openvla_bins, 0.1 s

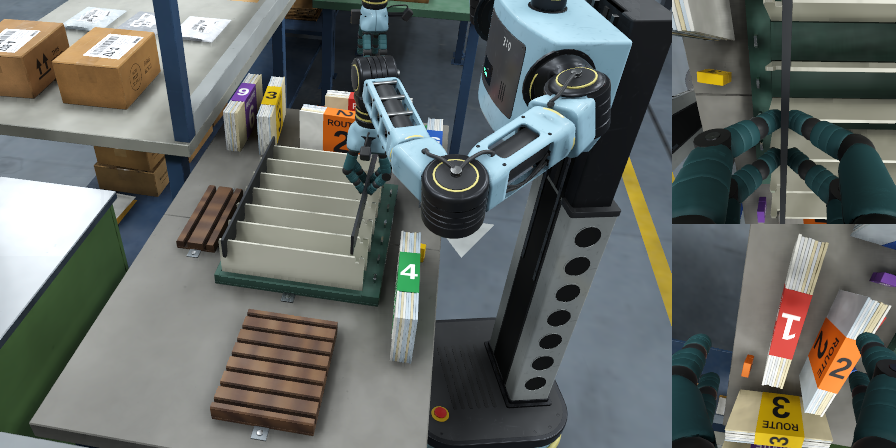R 86 -400 1514, -2 78 62, 8 62 -78, 112, tips 19 -66 131, 19 66 131, -19 66 131, -19 -66 131. L 61 -81 1201, -2 79 62, -99 -12 12, 0, tips 19 8 130, 19 -7 131, -19 -8 130, -19 8 131. Base. Camera 811, 2 -78 -62

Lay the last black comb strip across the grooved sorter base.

128 128 128 128 128 128 255 128 128 128 128 128 128 128 128 128 128 128 128 128 128 128 128 128 128 0 128 128 128 128 128 128 128 128 128 128 128 128 128 128 128
